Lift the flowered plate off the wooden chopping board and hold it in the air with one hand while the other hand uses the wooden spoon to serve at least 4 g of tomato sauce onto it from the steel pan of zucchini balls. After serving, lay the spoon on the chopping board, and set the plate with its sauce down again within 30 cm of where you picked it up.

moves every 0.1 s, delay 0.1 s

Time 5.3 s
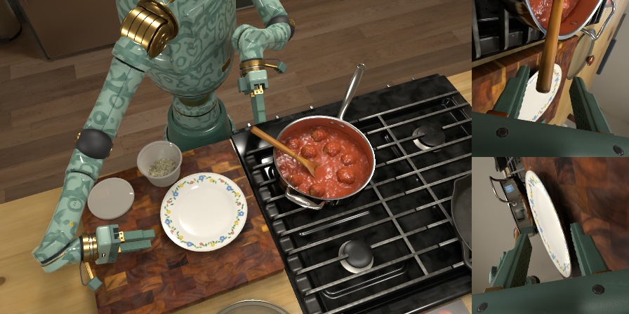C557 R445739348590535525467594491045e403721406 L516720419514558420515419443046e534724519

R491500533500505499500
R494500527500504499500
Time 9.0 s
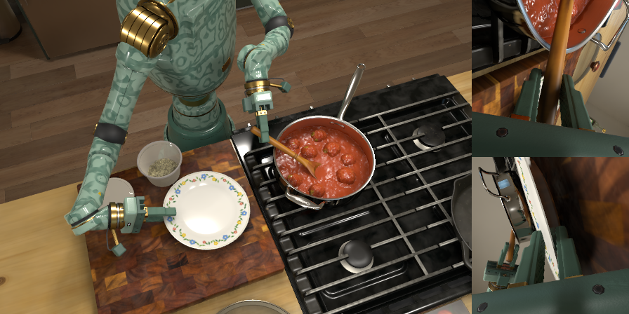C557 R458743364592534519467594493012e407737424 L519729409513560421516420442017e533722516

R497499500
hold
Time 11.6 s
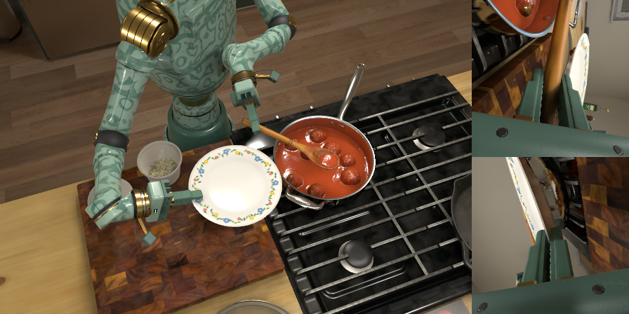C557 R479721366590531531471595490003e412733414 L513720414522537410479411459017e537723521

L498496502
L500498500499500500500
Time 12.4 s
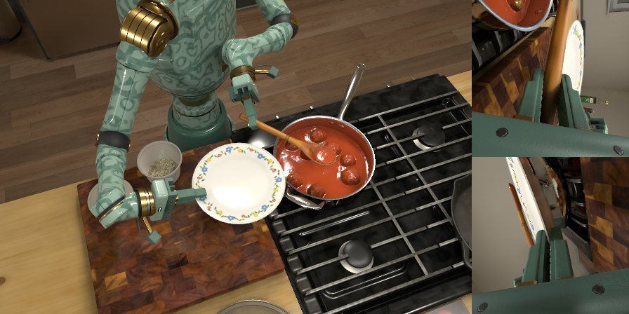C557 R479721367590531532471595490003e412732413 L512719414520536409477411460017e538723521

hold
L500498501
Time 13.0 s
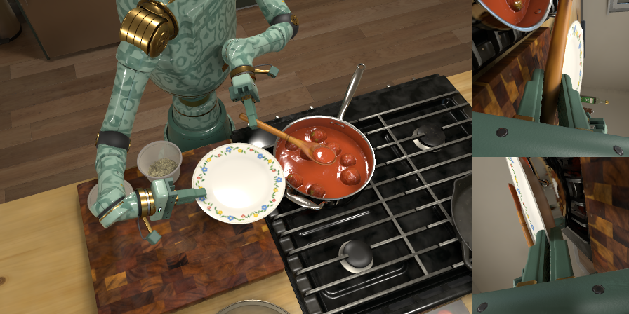C557 R479721367590531532471595490003e412732413 L512719414520536409477411460017e538723521

hold
hold
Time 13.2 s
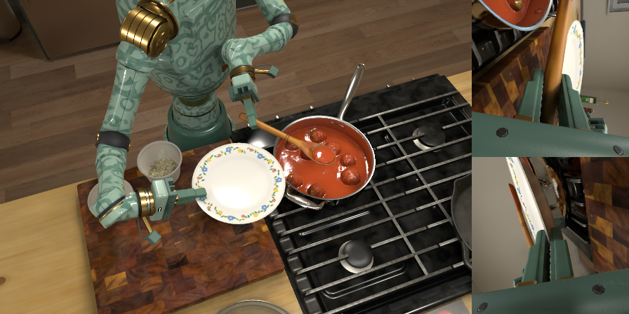C557 R479721367590531532471595490003e412732413 L512719414520536409477411460017e538723521

hold
hold
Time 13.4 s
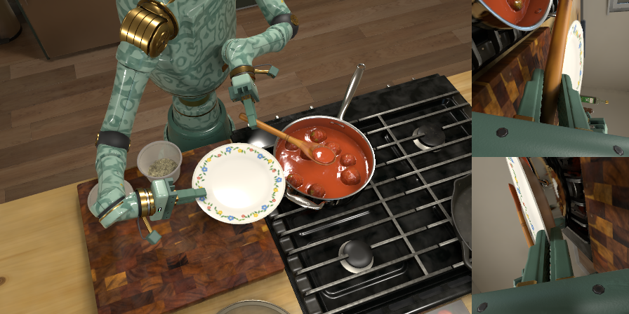C557 R479721367590531532471595490003e412732413 L512719414520536409477411460017e538723521

hold
hold
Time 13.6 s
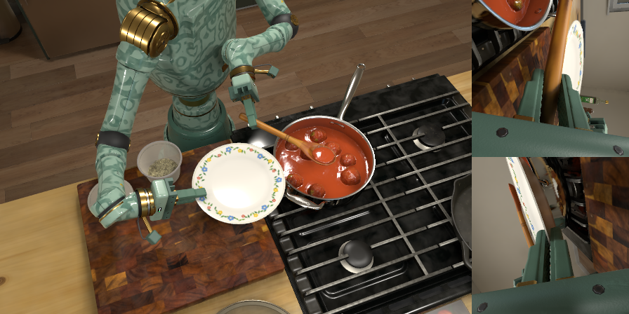C557 R479721367590531532471595490003e412732413 L512719414520536409477411460017e538723521

hold
hold
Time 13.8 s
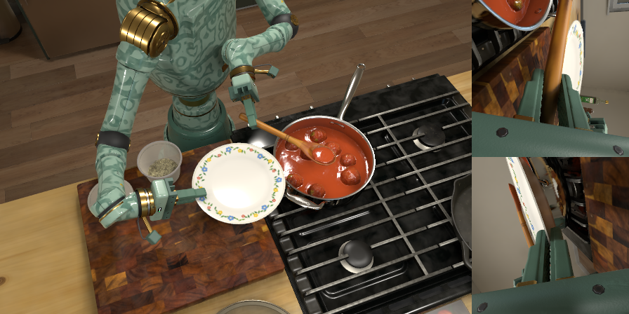C557 R479721367590531532471595490003e412732413 L512719414520536409477411460017e538723521

hold
L492494502500504499500
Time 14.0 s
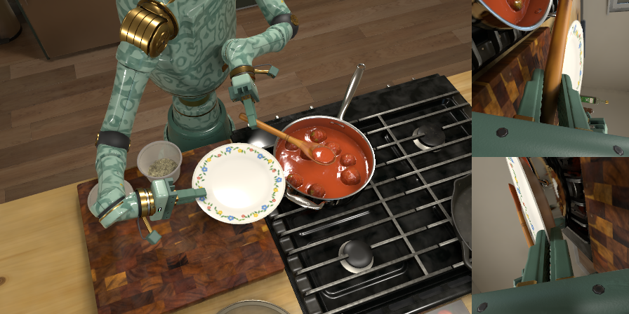C557 R479721367590531532471595490003e412732413 L512719414520536409477411460017e538723521

L482488503500509498500
L474485503500513498500
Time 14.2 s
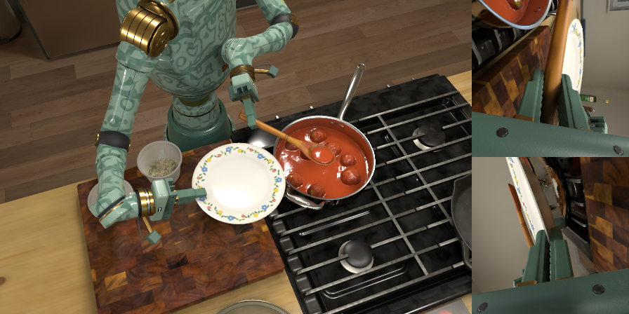C557 R479721367590531532471595490003e412732413 L509717415517536408475411461017e539721521

L469484503501516497500
L470489503503517496500
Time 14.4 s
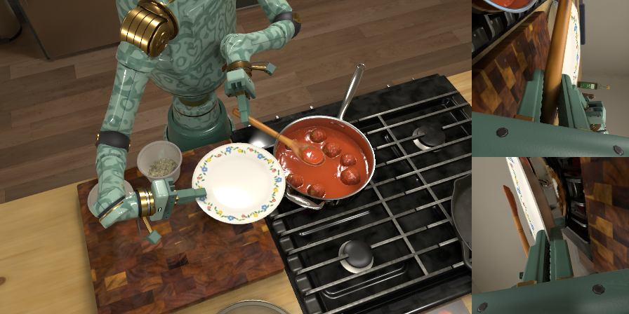C557 R479721367590531532471595490003e412732413 L505715415510535407471412463017e540720520

L472494504504518494500
L475498504504517493500
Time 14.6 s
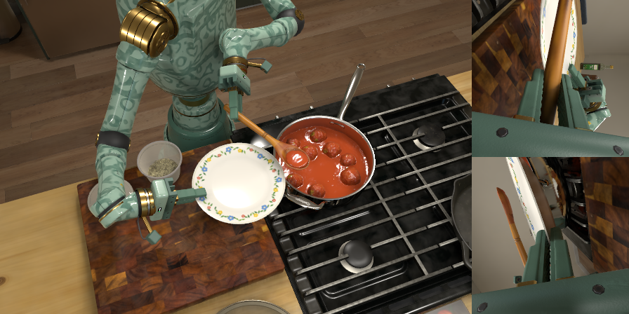C557 R479721367590531532471595490003e412732413 L497712415496538408462414466017e543713517

L478500503504516493500
L480502503504515492500
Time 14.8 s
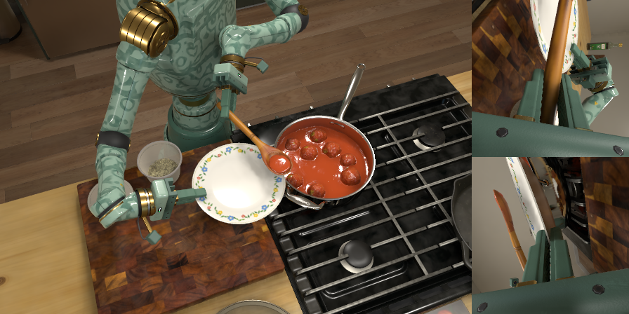C557 R479721367590531532471595490003e412732413 L491711416487541410453417469017e545708516

L483502504505514491500
L490502504505512489500
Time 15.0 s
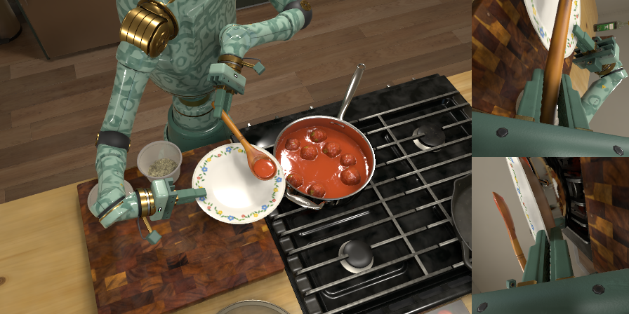C557 R479721367590531532471595490003e412732413 L488712416481544412447420472017e546706515

L498503503504510486500
L503502503504508484500
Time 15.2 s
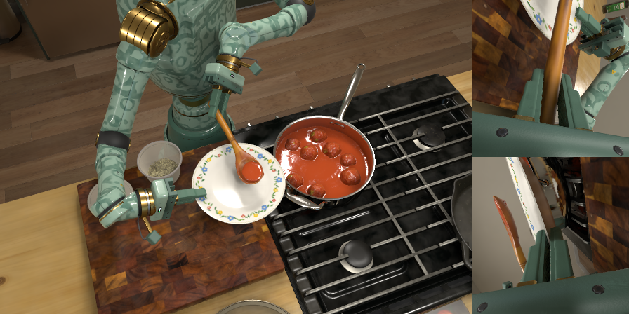C557 R479721367590531532471595490003e412732413 L485712417476551417435428475017e548697512

L507502503504506483500
L509502503504505483500
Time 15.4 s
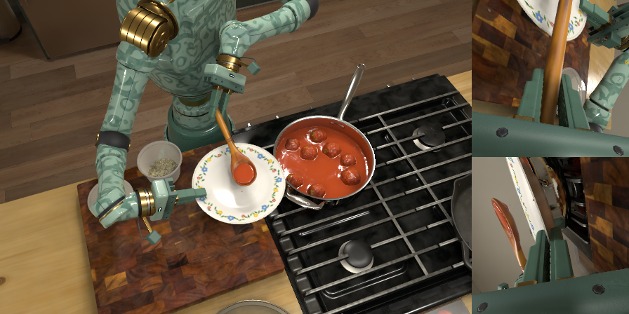C557 R479721367590531532471595490003e412732413 L486713417478556420426438477017e549691511

L509502504503505483500
L509502504503505483500
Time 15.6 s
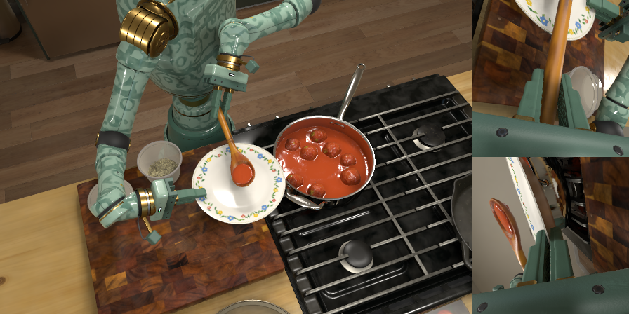C557 R479721367590531532471595490003e412732413 L488713418482561423417448478017e550686510

L510502503503505482500
L511501503503505482500
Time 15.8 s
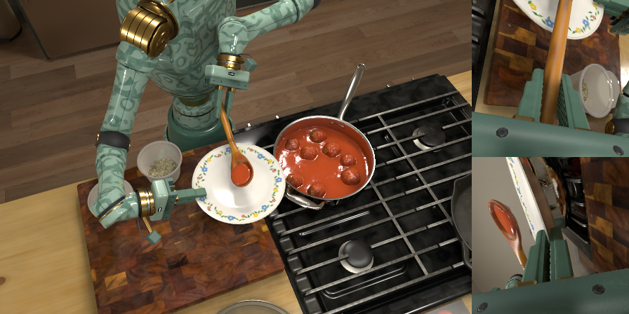C557 R479721367590531532471595490003e412732413 L490714419488565425410460480017e549681508

L511501503504505482500
L511501503504505482500e496484495
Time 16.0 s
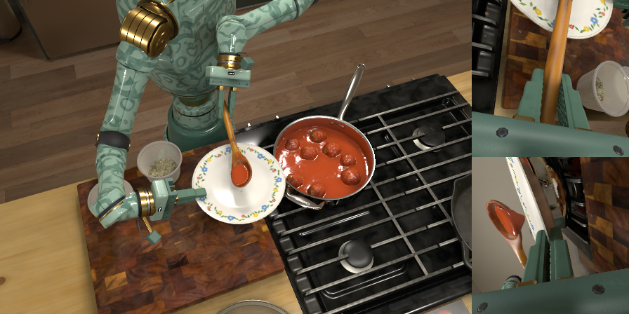C557 R479721367590531532471595490003e412732413 L492714419492568427406470482017e549678508

L511501503503505483500
L511501503503505483500
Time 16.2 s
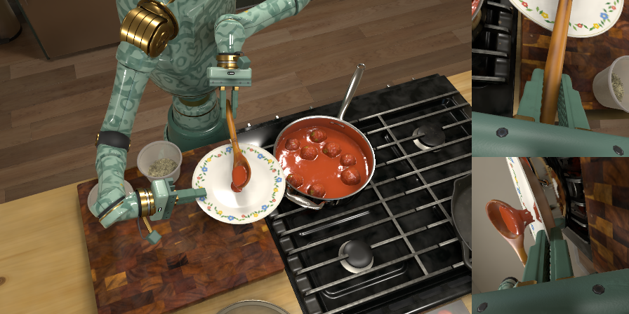C557 R479721367590531532471595490003e412732413 L495715420499571430402484486017e548674507

L511500503503505483500
L508499503503504486500
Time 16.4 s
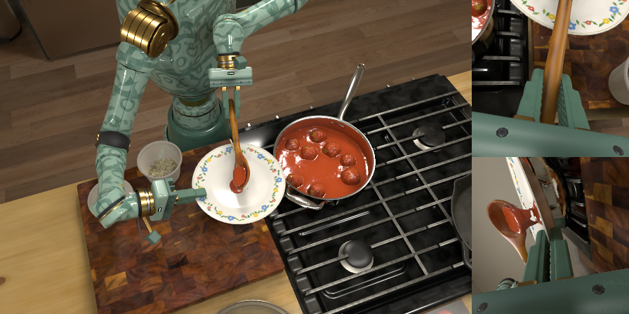C557 R479721367590531532471595490003e412733413 L498715420507573432400501490017e547669506

L506500502502503490500
hold
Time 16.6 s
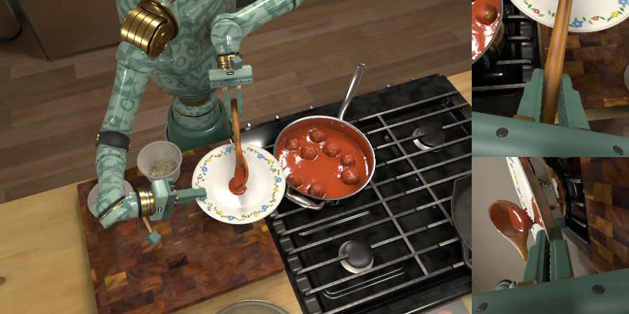C557 R479721367590531532471595490003e412733413 L499715421511573433401509493017e546668505

L501499501
hold
